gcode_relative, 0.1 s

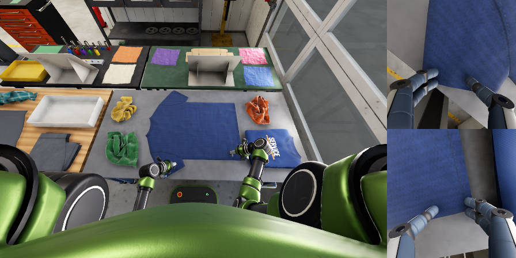R 362 -297 822, 1 0 -100, -20 -98 0, 49, tips 0 -34 145, 12 33 146, -12 33 146. L 266 159 822, 0 0 -100, 62 -78 0, 50, tips 0 34 146, 12 -33 146, -12 -33 146. Base. Head 0 62. Camera 95 0 1723, 47 0 -88, 0 -100 0

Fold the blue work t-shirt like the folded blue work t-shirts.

T1 G91 G1 X0.2 Y0.3 Z-1.2 A0.0 B0.0 C0.0 S49.4
T2 G91 G1 X-0.4 Y0.0 Z-1.2 A0.0 B0.0 C0.0 S50.1
